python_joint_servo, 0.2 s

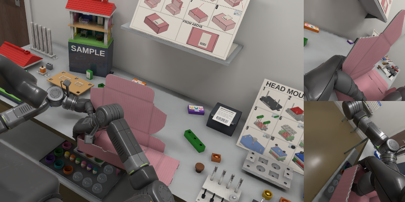R joints 67 10 -57 94 67 -77 -32, 475 93 20, 17 2 -98, -11 99 0, 23, tips 15 30 124, 21 67 125, 4 68 125, -12 69 121, -27 68 109. L joints 48 32 -30 83 103 -52 19, 583 82 67, -24 -92 -31, -97 25 0, 96, tips 15 9 122, 21 -105 124, 4 -106 125, -13 -107 122, -28 -104 103. Torso joints 179. Base. Camera -128 -418 793, 75 33 -58, 48 -87 13
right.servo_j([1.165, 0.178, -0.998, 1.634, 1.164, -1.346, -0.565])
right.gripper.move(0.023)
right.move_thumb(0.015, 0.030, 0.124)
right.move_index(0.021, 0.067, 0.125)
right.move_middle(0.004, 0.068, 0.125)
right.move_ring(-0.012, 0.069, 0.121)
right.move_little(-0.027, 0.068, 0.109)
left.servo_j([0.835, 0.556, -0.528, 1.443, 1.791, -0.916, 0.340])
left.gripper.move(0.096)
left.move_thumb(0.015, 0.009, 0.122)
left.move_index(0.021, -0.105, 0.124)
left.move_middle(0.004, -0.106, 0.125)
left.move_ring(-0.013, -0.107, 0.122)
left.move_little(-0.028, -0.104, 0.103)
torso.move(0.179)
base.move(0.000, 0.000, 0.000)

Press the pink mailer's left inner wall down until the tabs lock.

right.servo_j([1.166, 0.174, -0.999, 1.632, 1.163, -1.346, -0.562])
right.gripper.move(0.008)
right.move_thumb(0.016, 0.043, 0.119)
right.move_index(0.021, 0.059, 0.123)
right.move_middle(0.004, 0.064, 0.124)
right.move_ring(-0.012, 0.067, 0.121)
left.servo_j([0.834, 0.554, -0.526, 1.439, 1.795, -0.919, 0.332])
left.move_thumb(0.016, 0.010, 0.122)
left.move_index(0.021, -0.106, 0.124)
left.move_little(-0.028, -0.105, 0.102)
